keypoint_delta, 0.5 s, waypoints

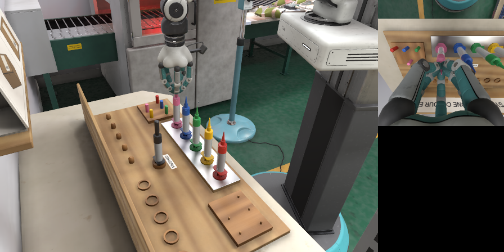R -39 420 827, 0 100 1, -45 1 -90, 1, tips 0 -9 145, 9 -4 145, 5 7 145, -4 6 145, -7 -3 145. Base. Camera 588, 1 56 83, 100 -1 0

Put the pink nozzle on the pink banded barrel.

R503520501498499496502499504t500510494i487503492m491491492r510486489l516506489 B500500500
